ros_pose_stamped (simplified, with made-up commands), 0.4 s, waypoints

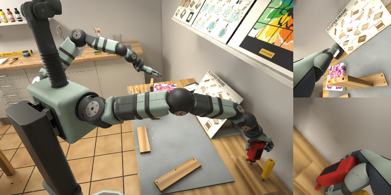R 465 -719 178, 0 1 -100, 70 -72 0, 64, tips 13 1 105, 17 77 105, 3 78 105, -11 79 102. L 555 -75 304, -1 0 -100, -90 44 1, 25, tips 47 -87 63, 23 -120 81, 4 -129 86, -15 -122 82. Base. Camera -251 -708 816, 66 54 -53, 60 -80 -7
right_pose: {position: {x: 0.4646, y: -0.7188, z: 0.1779}, orientation: {x: -0.927, y: -0.376, z: -0.001, w: 0.002}}
right_gripper: {position: 0.0635}
right_thumb: {thumb_x: 0.0128, thumb_y: 0.0011, thumb_z: 0.1045}
right_index: {index_x: 0.0173, index_y: 0.0767, index_z: 0.1049}
right_middle: {middle_x: 0.0033, middle_y: 0.0779, middle_z: 0.1051}
right_ring: {ring_x: -0.0109, ring_y: 0.0788, ring_z: 0.1023}
left_pose: {position: {x: 0.5546, y: -0.0747, z: 0.3035}, orientation: {x: 0.527, y: -0.850, z: -0.004, w: 0.003}}
left_gripper: {position: 0.0249}
left_thumb: {thumb_x: 0.0471, thumb_y: -0.0871, thumb_z: 0.0627}
left_index: {index_x: 0.0226, index_y: -0.1204, index_z: 0.0813}
left_middle: {middle_x: 0.0035, middle_y: -0.1288, middle_z: 0.0858}
left_ring: {ring_x: -0.0150, ring_y: -0.1215, ring_z: 0.0818}
base: {forward: 0.0000, left: 0.0000, turn_left: 0.000}

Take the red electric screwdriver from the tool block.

right_pose: {position: {x: 0.4644, y: -0.7187, z: 0.1763}, orientation: {x: -0.927, y: -0.376, z: -0.002, w: 0.002}}
right_gripper: {position: 0.0490}
right_thumb: {thumb_x: 0.0128, thumb_y: 0.0085, thumb_z: 0.1045}
right_index: {index_x: 0.0173, index_y: 0.0673, index_z: 0.1050}
right_middle: {middle_x: 0.0033, middle_y: 0.0703, middle_z: 0.1051}
right_ring: {ring_x: -0.0108, ring_y: 0.0718, ring_z: 0.1023}
left_pose: {position: {x: 0.5543, y: -0.0752, z: 0.3036}, orientation: {x: 0.527, y: -0.850, z: -0.004, w: 0.003}}
left_gripper: {position: 0.0256}
left_thumb: {thumb_x: 0.0477, thumb_y: -0.0874, thumb_z: 0.0627}
left_index: {index_x: 0.0224, index_y: -0.1207, index_z: 0.0813}
left_ring: {ring_x: -0.0150, ring_y: -0.1216, ring_z: 0.0817}
base: {forward: 0.0000, left: -0.0002, turn_left: 0.000}
